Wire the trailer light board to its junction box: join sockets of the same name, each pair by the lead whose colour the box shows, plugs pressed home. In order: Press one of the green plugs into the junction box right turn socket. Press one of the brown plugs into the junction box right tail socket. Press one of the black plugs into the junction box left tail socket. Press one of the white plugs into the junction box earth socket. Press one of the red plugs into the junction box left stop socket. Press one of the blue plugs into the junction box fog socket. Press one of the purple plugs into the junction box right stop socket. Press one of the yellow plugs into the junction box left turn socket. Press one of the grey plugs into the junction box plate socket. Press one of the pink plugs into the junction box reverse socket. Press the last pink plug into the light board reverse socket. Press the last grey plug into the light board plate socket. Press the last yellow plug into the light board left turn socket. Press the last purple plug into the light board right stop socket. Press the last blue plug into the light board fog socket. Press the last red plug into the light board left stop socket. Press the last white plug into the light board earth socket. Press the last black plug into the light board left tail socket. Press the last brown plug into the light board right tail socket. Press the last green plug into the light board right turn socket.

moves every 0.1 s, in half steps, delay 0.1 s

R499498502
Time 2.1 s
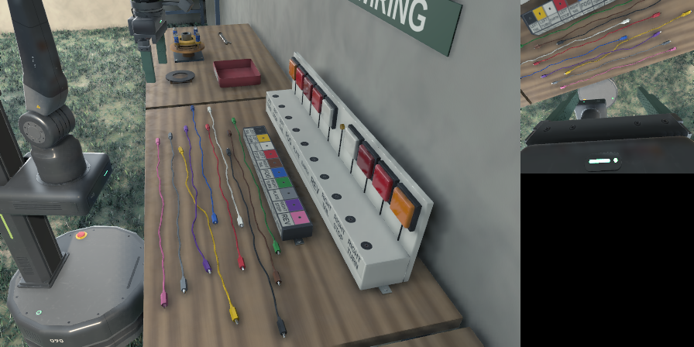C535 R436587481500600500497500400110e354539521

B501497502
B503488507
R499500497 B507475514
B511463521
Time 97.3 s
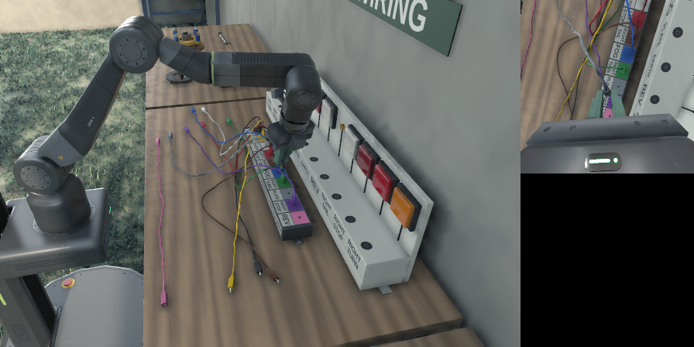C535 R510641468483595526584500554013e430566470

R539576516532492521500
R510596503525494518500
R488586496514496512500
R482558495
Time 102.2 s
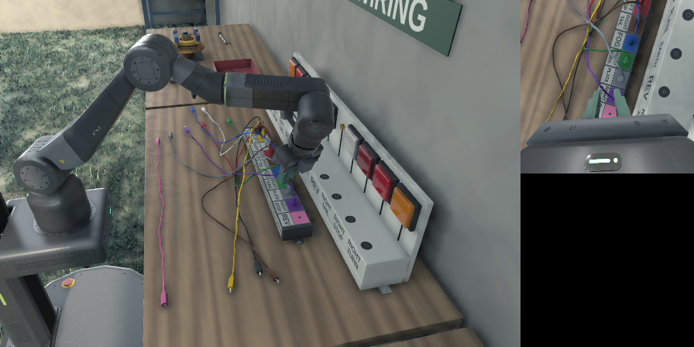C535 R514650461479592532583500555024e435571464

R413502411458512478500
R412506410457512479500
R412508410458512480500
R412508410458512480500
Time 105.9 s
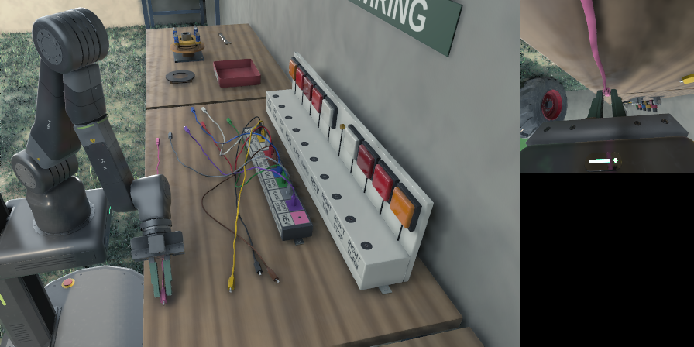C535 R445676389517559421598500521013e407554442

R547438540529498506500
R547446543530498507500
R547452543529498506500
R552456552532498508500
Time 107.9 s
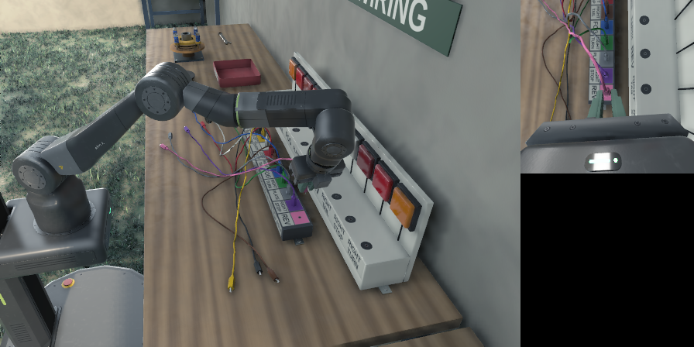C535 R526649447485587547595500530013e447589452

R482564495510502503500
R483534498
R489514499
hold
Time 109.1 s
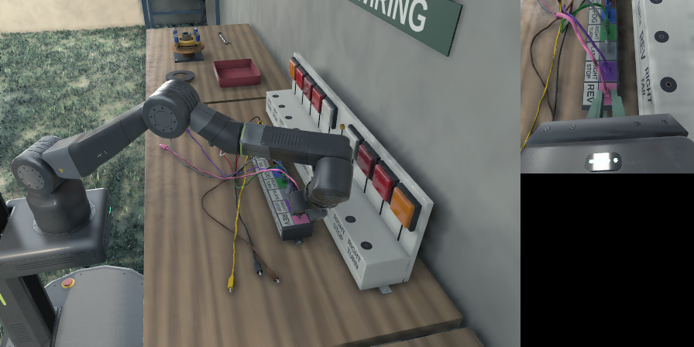C535 R523666446483581556596500529013e449594448

R497512501
R497514501
R498518499
R498522499
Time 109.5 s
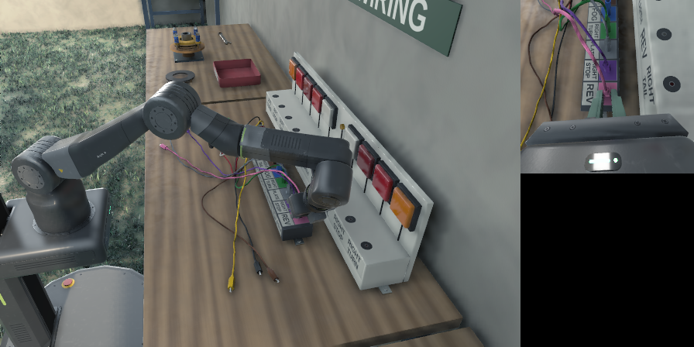C535 R523668446483581556596500529013e449595448

R497526501
R497522501
R497518501
R498510499
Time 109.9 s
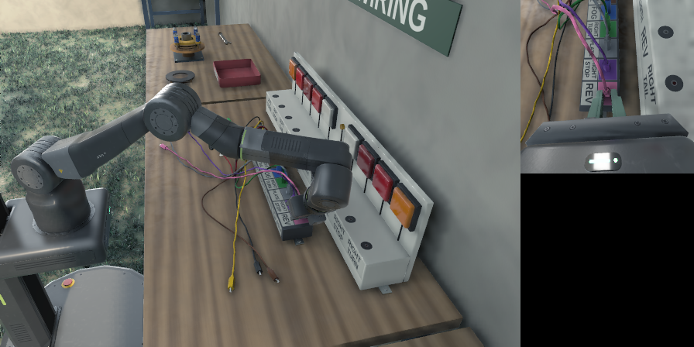C535 R523669446483581557596499529013e450596448

R498502499
R498496499
hold
hold
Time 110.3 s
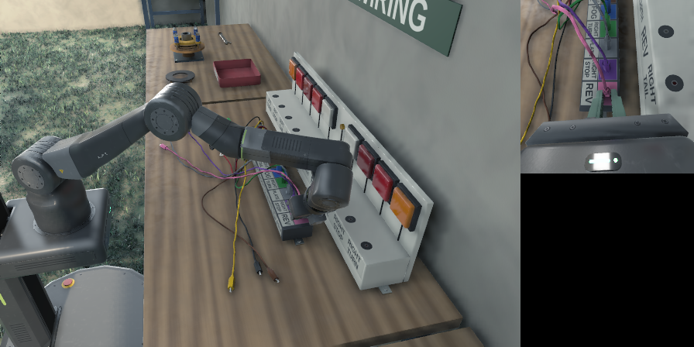C535 R523669446483581556596500529013e450596448

R498496499498500499511
hold
hold
hold
hold
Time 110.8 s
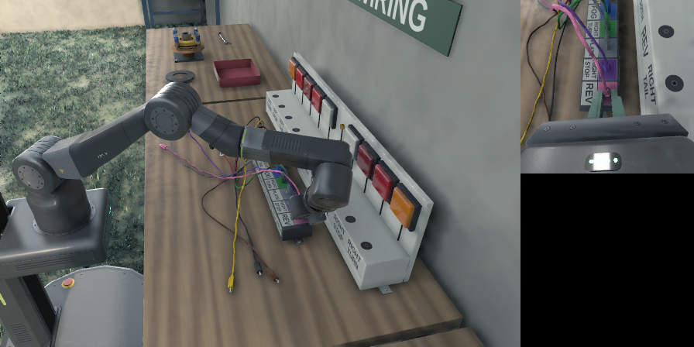C535 R523669446483581556596500529017e450595448

R497496501
R497496501
R500484496498504499500
R501466485494508499500
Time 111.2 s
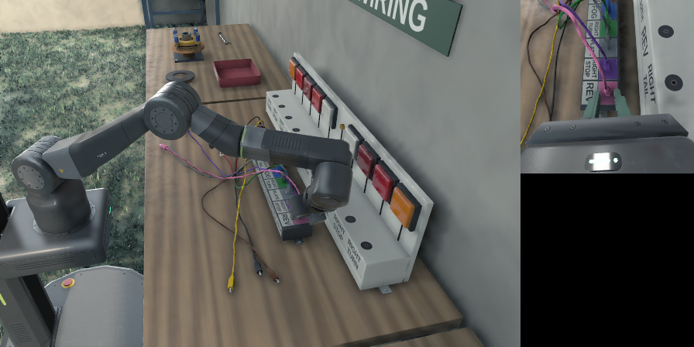C535 R523668446483581556596500529024e449595448

R494440481488518498500
R481422485482530495500
R458422507477538497500
R435438534473544499500
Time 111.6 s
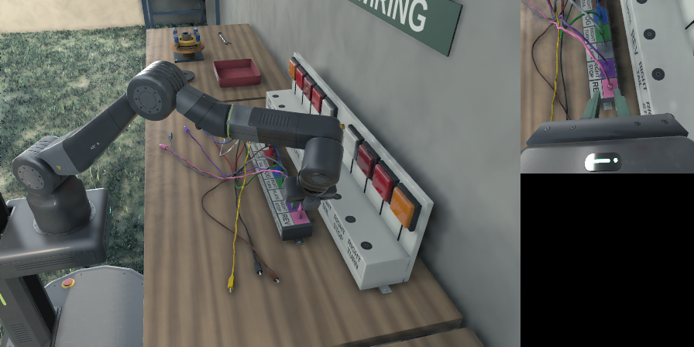C535 R521655442494587549599500512024e443584449

R424460555470546500500
R419478564471548503500
R420492571471548507500
R421500576472546510500
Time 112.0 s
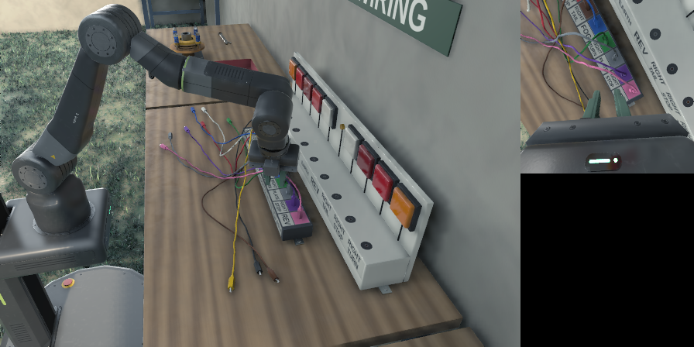C535 R504647454507596529597500476024e420559461

R422504579473546513500
R421504576475548514500
R421502576475548516500
R422502579477548517500
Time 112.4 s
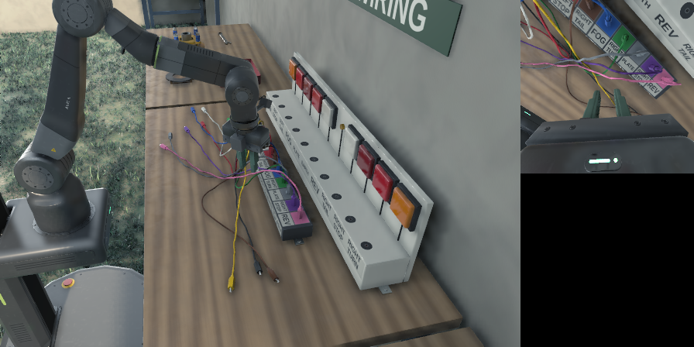C535 R487648471504600506582500443024e404549474

R422504579478548520500
R422504579481550524500
R425504578484550526500
R425504578487548525500
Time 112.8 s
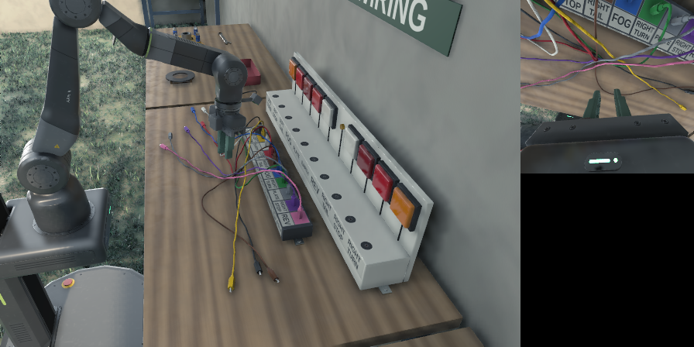C535 R473649487490599492560500420024e398546483

R424504580489548526500
R424504580491550529500
R427504579495550531500
R427504579498548530500
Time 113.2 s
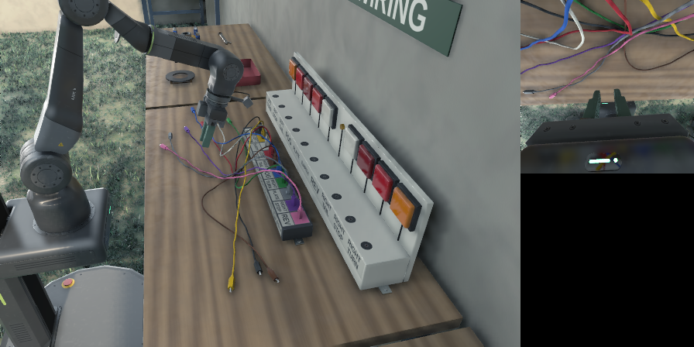C535 R454650506465593491523499403024e397548490

R427506579500548530500
R429508578502550530500
R431518575507550531500
R435528572509550530500
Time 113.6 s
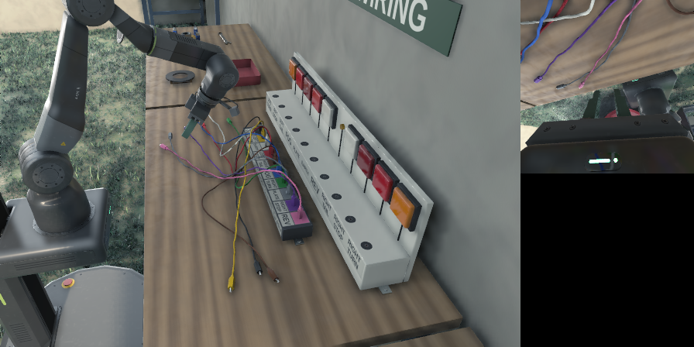C535 R441652521447585504491499400024e399549495

R437540568512550529500
R438548567513550527500
R441550564516548526500
R445550561516548525500
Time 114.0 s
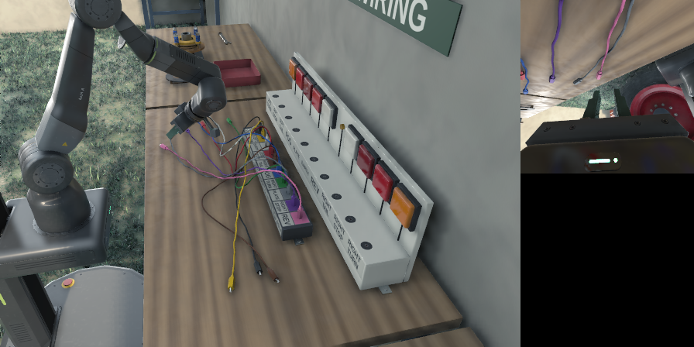C535 R424662538436569534452499412024e402551497

R458540546516538517500
R473526529512526511500
R487512516506516505500
R496506507504506502500
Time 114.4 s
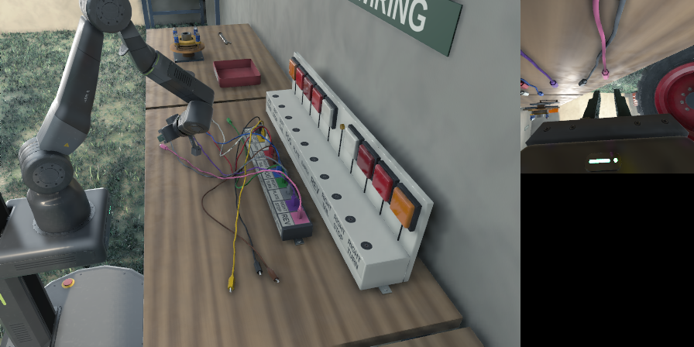C535 R416670547440558555433499426024e406554499

hold
R500500500
hold
R498498499
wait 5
R496508500500502500500
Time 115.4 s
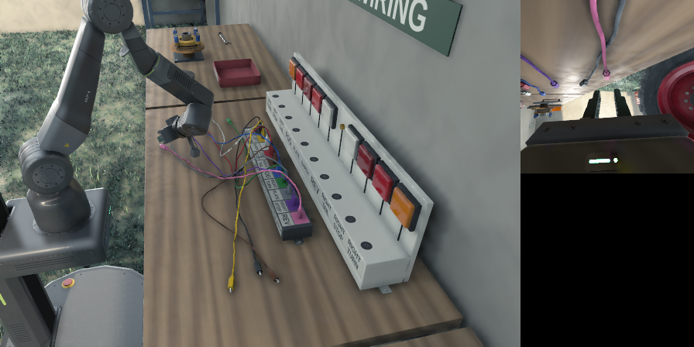C535 R416670547440557556432500427024e407555500

R493520501500504500500
R492528503
R494532503500502500500
R496528503
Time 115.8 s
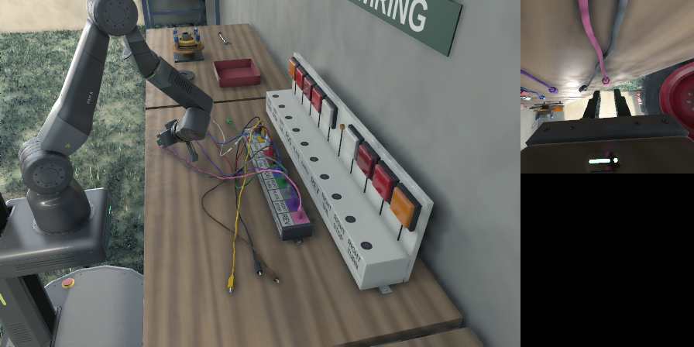C535 R415675548441557557430500428024e409556501

R498520499500500500476
R498512499
hold
R498498499
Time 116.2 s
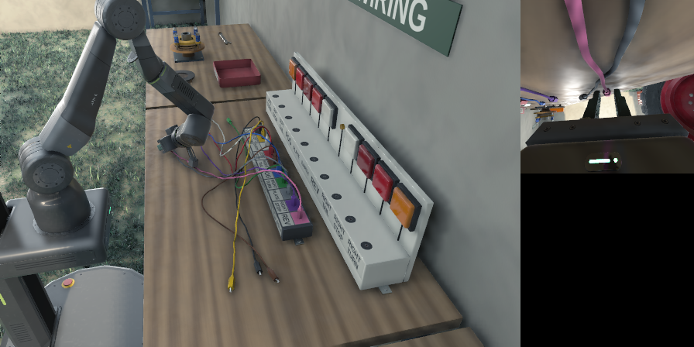C535 R415679548441557557430500429024e413559503

hold
hold
R499496497
R499480497499498497500
R502460496497492494500
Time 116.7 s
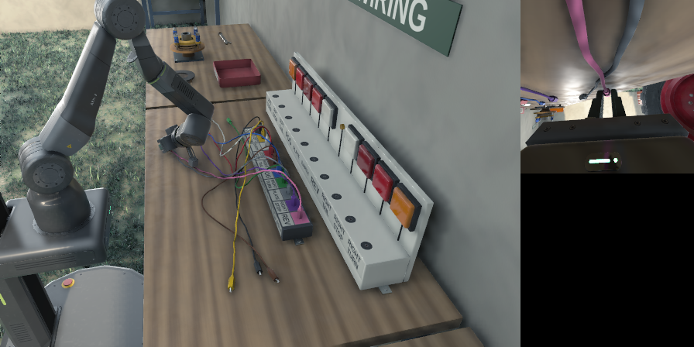C535 R415679548441557557430500428013e412559503

R521436486490480488500
R544418471485468481500
R558412463482462475500
R562412460483458473500
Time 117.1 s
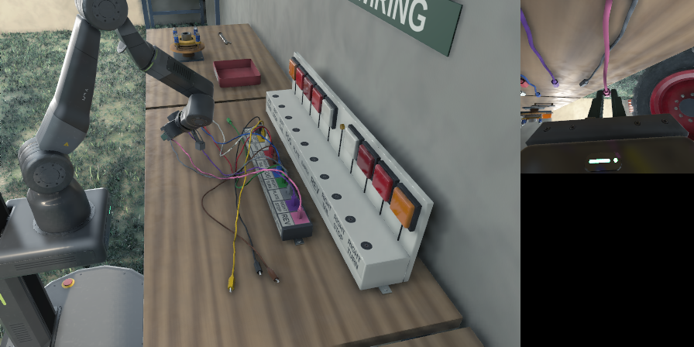C535 R420666545439566545441500419013e402552499

R564414459485456469500
R568418457487456468500
R574430453490458468500
R582446448492458469500
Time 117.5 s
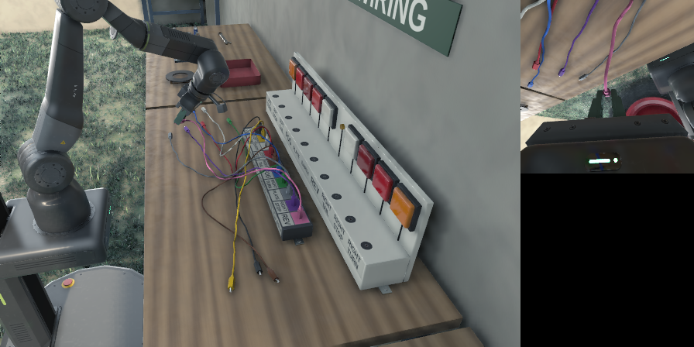C535 R434647536447583518470501405013e394547495

R591466444494456468500
R598482439497456467500
R602488436502456467500
R603490437504456466500
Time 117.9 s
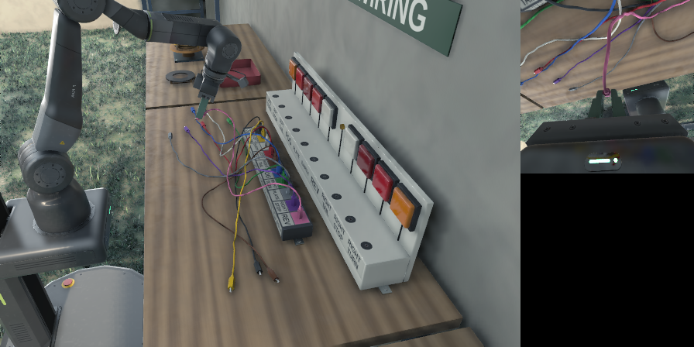C535 R454639525466594500501500400013e394547494

R604492435507456465500
R604492435509456466500
R604492435511456467500
R604492435512458468500
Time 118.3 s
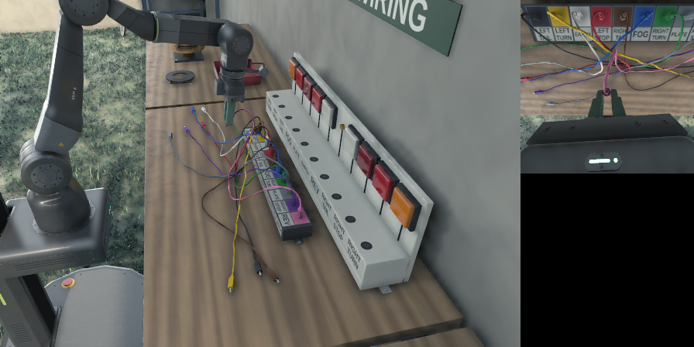C535 R477636511490600498534501406013e398548490

R607492434517458468500
R606492436520456470500
R605492438521456473500
R605492438522458475500
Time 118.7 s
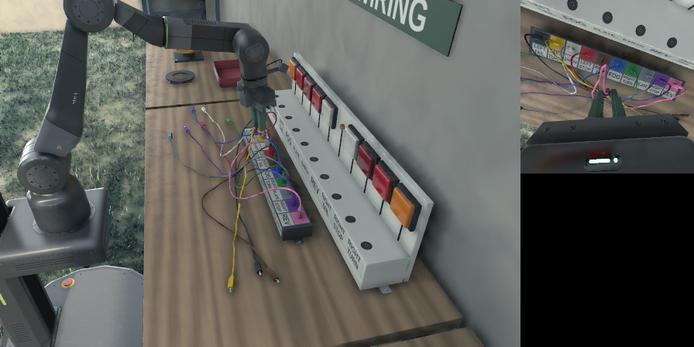C535 R500634497512599511562501422013e405550484

R604492440524460476500
R601498442526460480500
R593520447527460483500
R588544454526462484500
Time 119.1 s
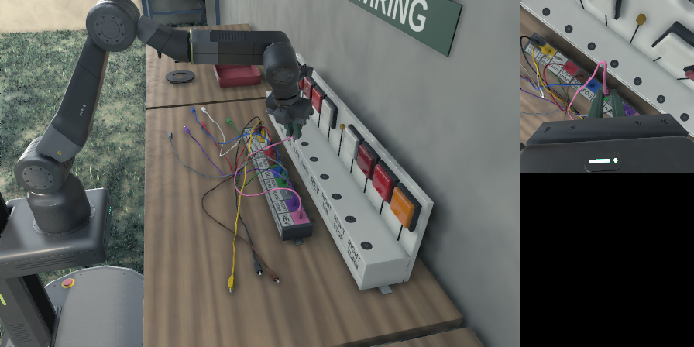C535 R523633484521592533584501445013e420559474

R573566464523468487500
R557578473519476490500
R532566487512486495500
R509544496
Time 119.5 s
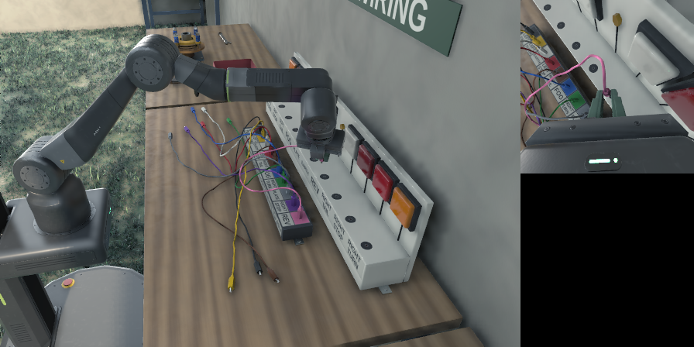C535 R540647476518582554595501467013e440577464

R497520501
R496508500
R497502501
hold
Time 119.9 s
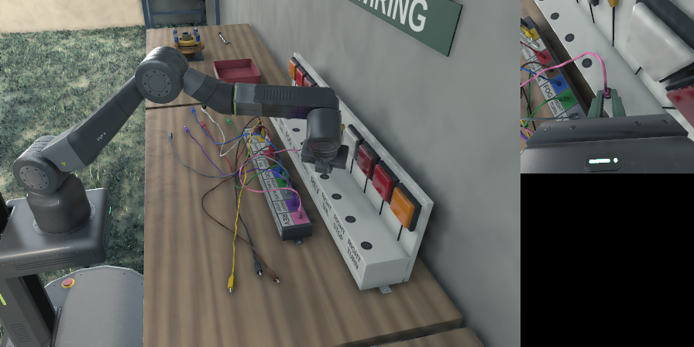C535 R542653475517581556595501470013e443581463

hold
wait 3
R498498504
hold
hold
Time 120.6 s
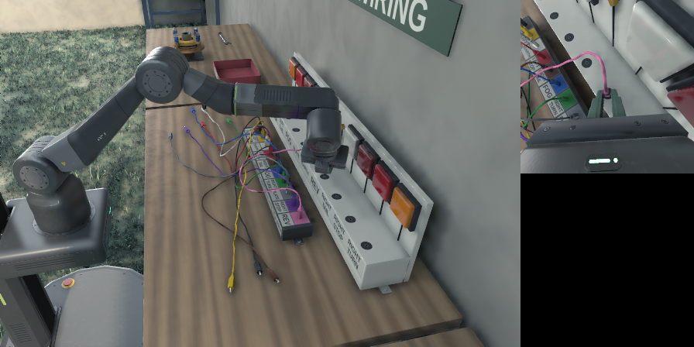C535 R542653475517581555595501469013e443581463

hold
R497502501501500498500
R497506501
R497510501
R497512501
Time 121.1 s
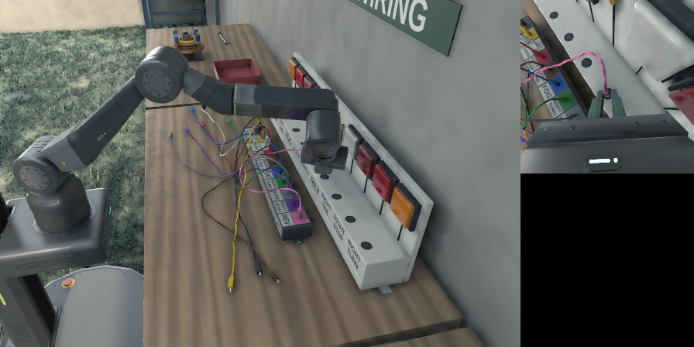C535 R542654476518581556595500469013e443581463

R497514501
R497514501
R497520501
R497526501497500501500
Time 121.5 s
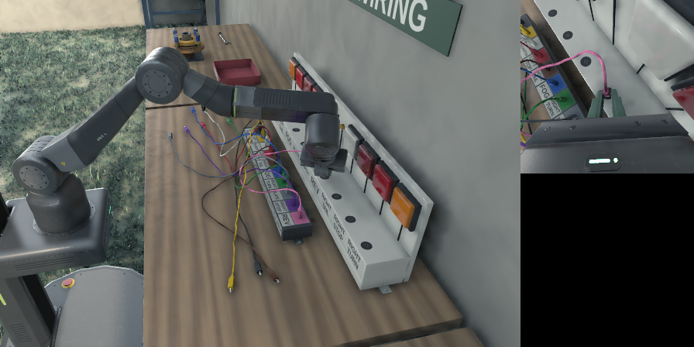C535 R542656476518581556595500470013e443581463

R497524501
R497528501
R497520501
R498508499
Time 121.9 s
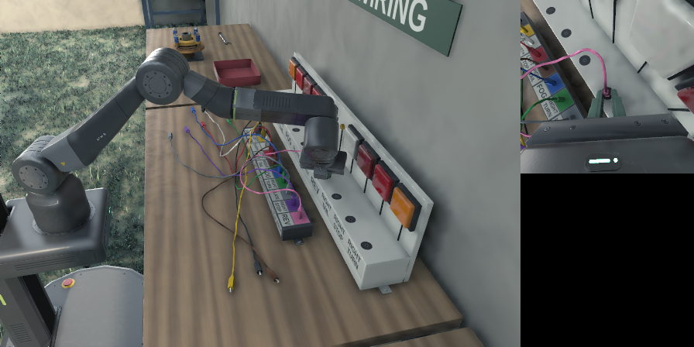C535 R542658476519580556595499470013e444582463

R498502499
R496496498
R496494500
hold
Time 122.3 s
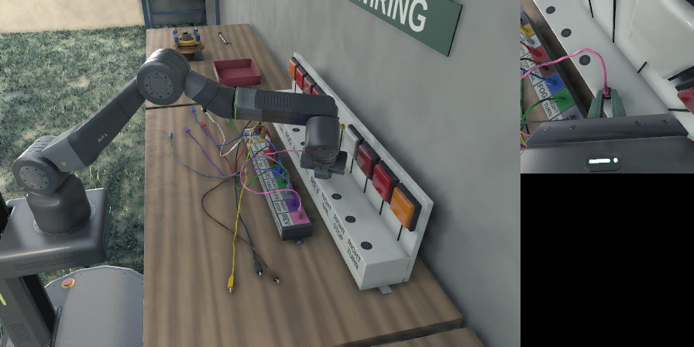C535 R542658476518581556595500470013e444582463

hold
R497496501
hold
hold
hold
R497498501
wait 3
R497498501500500500512
hold
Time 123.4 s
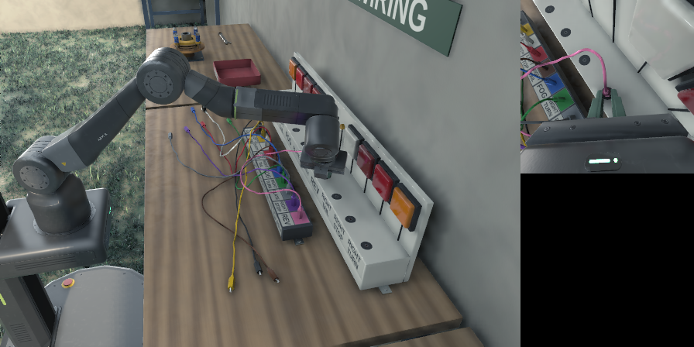C535 R542658476518581555595500469013e443582464

hold
hold
hold
hold
R498494499
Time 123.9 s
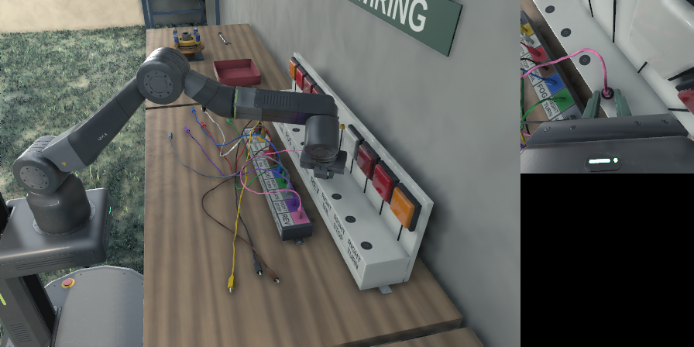C535 R542658476518581555595500469025e443582464

R494476490497506501500
R487454482494512503500
R474430482488520505500
R458422489483530507500
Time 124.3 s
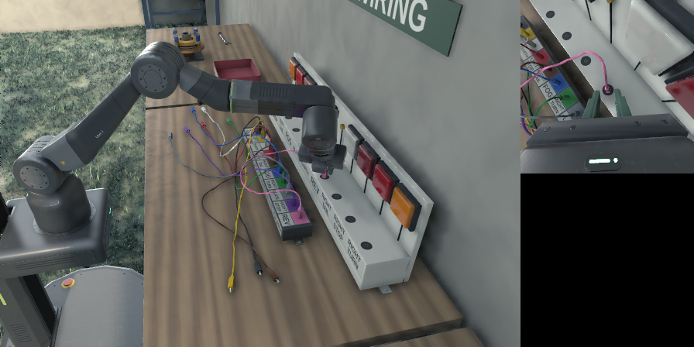C535 R540651473520583551593500463025e441578464

R438428515478540511500
R422446540476546515500
R414472556476548519500
R413492563478548520500
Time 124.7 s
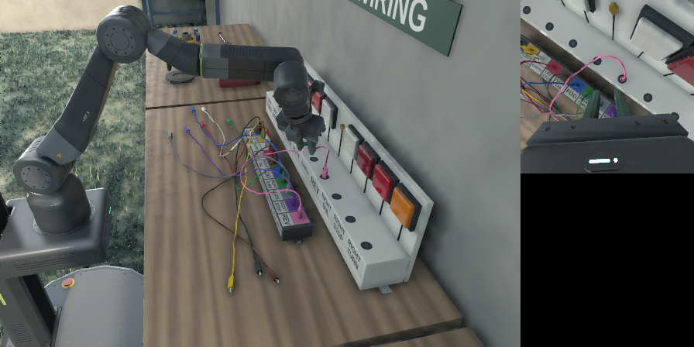C535 R526637478525592530577500436025e424561471

R413506567480548521500
R412512569482548525500
R412514569484550526500
R412514569488550527500
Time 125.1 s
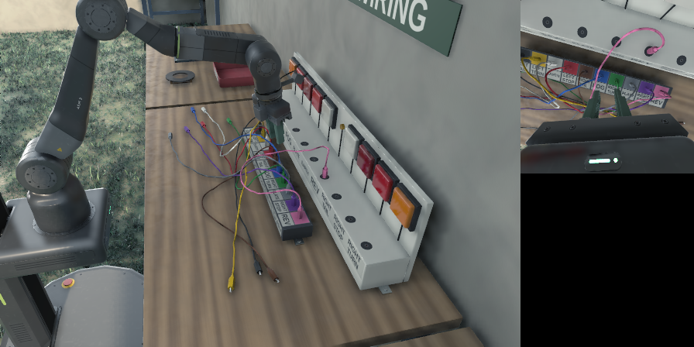C535 R507639492515598508549500413025e411553482

R413514572490548528500
R414514570494548529500
R414514570496548529500
R414514570499550531500
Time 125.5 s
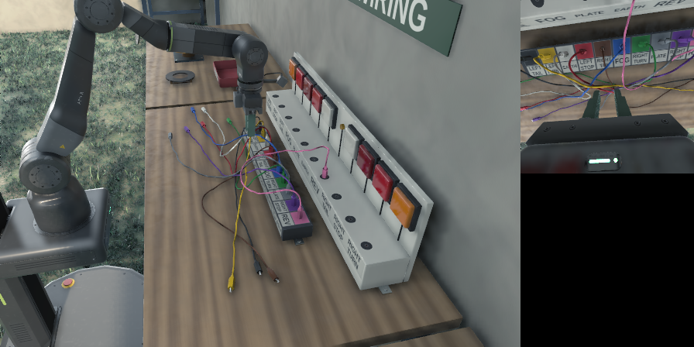C535 R488642508496600499514500401025e405551490

R415516571502550530500
R415514571505548530500
R416512569507548529500
R416514569510550528500
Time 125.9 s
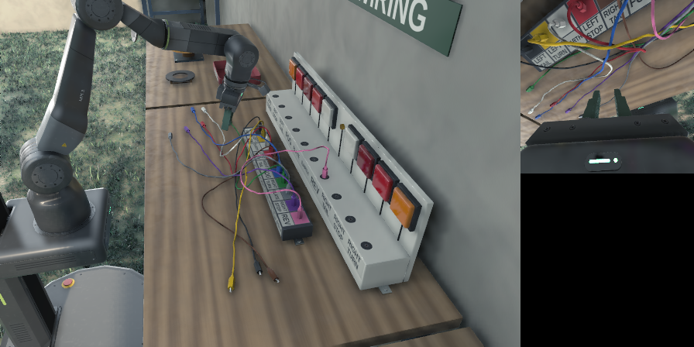C535 R472646521477597504482499402025e403551495

R418514570515550528500
R418514570517548527500
R419516568518548525500
R420520566519550524500
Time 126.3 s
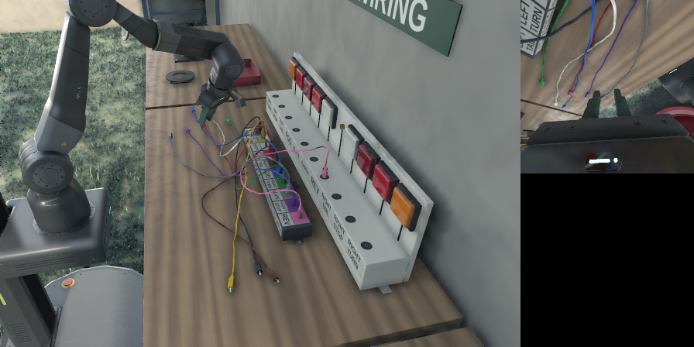C535 R451650538461589526444500417025e399549496

R423528564522550523500
R426534563526550520500
R427542561527550517500
R429550558528550515500
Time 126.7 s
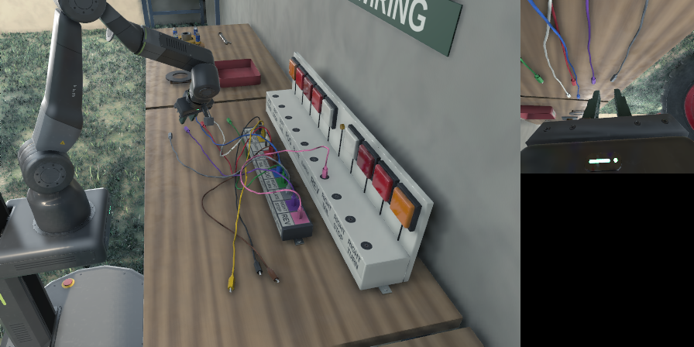C535 R434657552463576553418499443025e394547495

R434552553528548510500
R441548548525546509500
R457536534520534506500
R474522520512522502500
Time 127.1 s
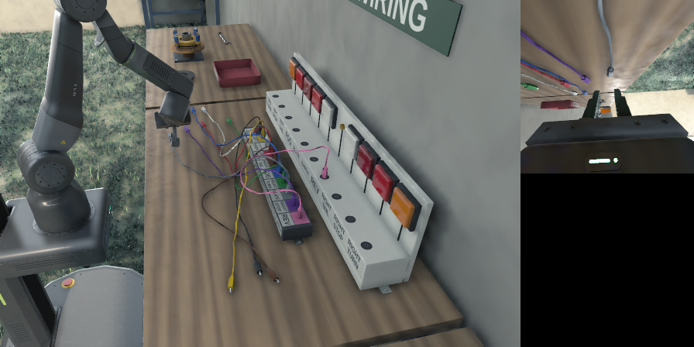C535 R420668564479561576403499474025e393547497

R488510510507512499500
R496504503504506500500
hold
hold
